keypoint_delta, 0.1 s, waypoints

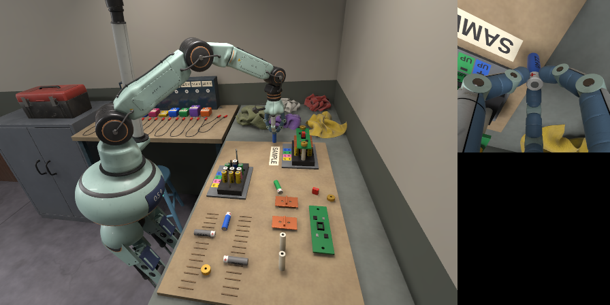R 166 517 1076, 0 100 1, 25 -1 97, 14, tips 0 -14 146, 13 7 146, -14 8 146. Base. Camera 1455, -5 50 87, 100 9 0

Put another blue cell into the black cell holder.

R482477473499499514502500484t500507497i491495495m509494495 B499500500
